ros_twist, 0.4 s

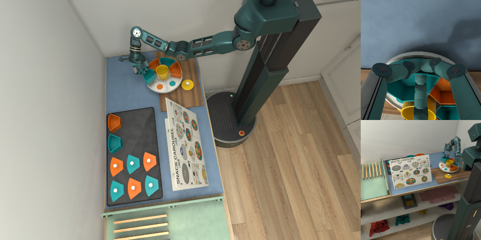R 628 -99 98, -4 13 -99, -56 -82 -8, 0, tips 0 -8 150, 6 4 151, -8 5 152. Base. Camera 434 668 1117, 1 -37 -93, -99 14 -6

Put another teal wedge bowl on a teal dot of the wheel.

twist: {linear: {x: -0.010, y: 0.001, z: -0.021}, angular: {x: -0.11, y: -0.12, z: 0.00}}
gripper: {position: 0.001}
thumb: {thumb_x: 0.000, thumb_y: 0.000, thumb_z: 0.000}
index: {index_x: 0.000, index_y: 0.003, index_z: 0.000}
middle: {middle_x: 0.002, middle_y: 0.000, middle_z: -0.002}
cmd_vel: {linear: {x: 0.000, y: 0.000}, angular: {z: 0.000}}
